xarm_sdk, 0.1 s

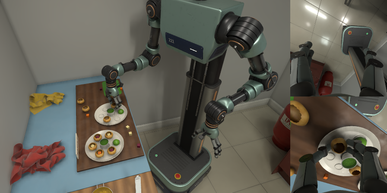R 373 -289 44, 0 0 -100, -15 99 0, 36, tips 0 -27 145, 12 27 147, -12 26 147. L 189 271 43, 0 0 -100, 0 -100 0, 126, tips 0 75 145, 12 -74 147, -12 -74 147. Base. Camera 816 551 859, -50 -60 -63, -77 64 -1
right.set_servo_cartesian([372.5, -289.5, 43.9, -180.0, 0.1, -171.5])
right.set_gripper_position(245)
right.move_thumb(0.0, -26.9, 145.4)
right.move_index(11.5, 26.5, 146.8)
right.move_middle(-11.5, 26.5, 146.7)
left.set_servo_cartesian([188.9, 270.5, 43.4, -179.9, 0.1, -0.1])
left.set_gripper_position(850)
left.move_thumb(0.0, 75.1, 145.4)
left.move_index(11.5, -74.1, 146.5)
left.move_middle(-11.5, -74.1, 146.5)
base.move(0.0, 0.0, 0.0)

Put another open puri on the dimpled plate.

right.set_servo_cartesian([372.8, -289.5, 41.8, -180.0, 0.1, -171.9])
right.set_gripper_position(144)
right.move_thumb(0.0, -20.9, 144.0)
right.move_index(11.5, 21.9, 145.9)
right.move_middle(-11.5, 22.0, 145.8)
left.set_servo_cartesian([188.9, 270.4, 43.4, -179.9, 0.1, -0.1])
